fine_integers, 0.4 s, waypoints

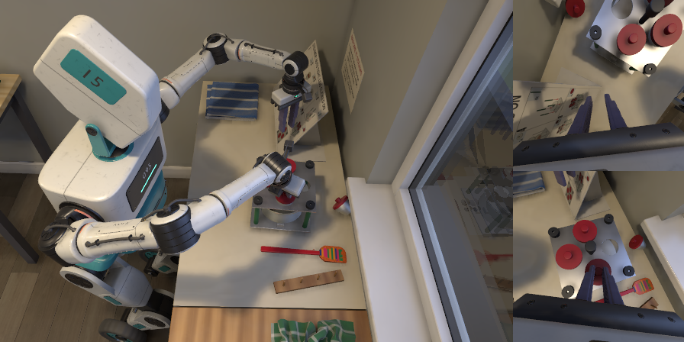R 513 151 179, 11 41 -91, 97 -26 0, 18. L 457 420 192, 0 0 -100, -64 -77 0, 30. Base. Camera 558 -571 1172, -12 61 -78, 97 25 5
51307,15109,17865,-22506,-17280,-4974,1809,45739,41951,19245,29510,-10705,34,3021,0,0,0

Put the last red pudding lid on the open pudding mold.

51338,15005,17969,-22595,-17370,-4779,3008,45822,41839,19296,29509,-10709,95,3021,26,-1,-8
